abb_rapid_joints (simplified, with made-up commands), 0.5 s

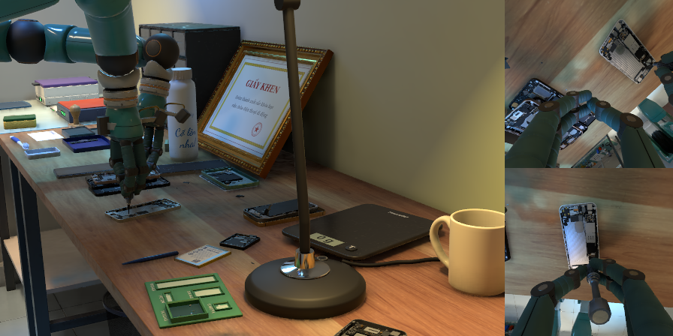R joints 131 48 -112 101 106 -60 152, 500 -78 57, 1 0 -100, 16 -99 0, 4, tips 0 -10 145, 12 9 146, -12 13 146. L joints 107 35 -73 59 -77 93 -91, 562 49 56, -29 -12 -95, -70 -65 29, 0, tips 0 6 145, 12 -4 146, -12 -3 146. Torso joints 383. Base. Camera 172 -1256 391, 43 87 -25, 90 -45 -2
T_ROB_R: MoveAbsJ [131.1,48.4,-111.8,100.6,105.7,-59.7,151.9], v10, fine, tool0;
T_ROB_R: g_MoveTo 3.5;
T_ROB_R: Set_thumb [0.0,-9.6,145.1];
T_ROB_R: Set_index [11.5,9.0,146.0];
T_ROB_R: Set_middle [-11.5,13.1,145.5];
T_ROB_L: MoveAbsJ [106.6,34.9,-73.2,59.5,-77.2,92.6,-90.6], v10, fine, tool0;
T_ROB_L: g_MoveTo 0.0;
T_ROB_L: Set_thumb [0.0,5.7,145.1];
T_ROB_L: Set_index [11.5,-3.9,146.2];
T_ROB_L: Set_middle [-11.5,-3.2,146.3];
Set_torso [382.6];
Set_base [0.0,0.0,0.0];

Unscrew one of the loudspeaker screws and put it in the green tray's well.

T_ROB_R: MoveAbsJ [130.8,48.3,-111.8,100.5,105.5,-59.5,151.9], v10, fine, tool0;
T_ROB_R: g_MoveTo 0.0;
T_ROB_R: Set_thumb [0.0,8.4,136.1];
T_ROB_R: Set_index [11.5,1.0,143.0];
T_ROB_R: Set_middle [-11.5,-6.9,136.5];
T_ROB_L: MoveAbsJ [106.6,34.9,-73.2,59.4,-77.2,92.6,-90.6], v10, fine, tool0;
T_ROB_L: Set_thumb [0.0,3.9,144.4];
T_ROB_L: Set_index [11.5,-2.4,145.4];
T_ROB_L: Set_middle [-11.5,-1.6,145.9];
Set_base [0.2,0.0,0.0];
